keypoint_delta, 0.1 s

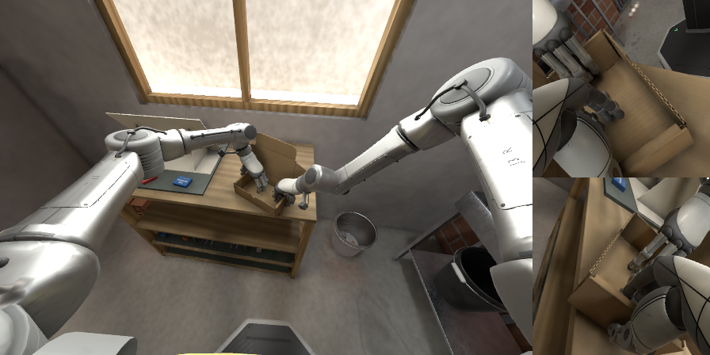R 75 587 441, 5 100 7, -81 0 59, 17, tips 17 43 132, 25 76 135, 6 76 135, -11 75 131. L -70 587 551, -13 99 11, -77 -17 61, 92, tips 10 2 134, 25 -104 136, 6 -110 134, -11 -102 132. Base. Head 3 45. Camera 1395, 0 71 71, 100 0 0

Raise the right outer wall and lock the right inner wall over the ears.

R500499500486501511513501491t501522490i498485496m500493497r500498499 L501506499499498500491501505t500500500i500501500m500500501r500500500 B500500500
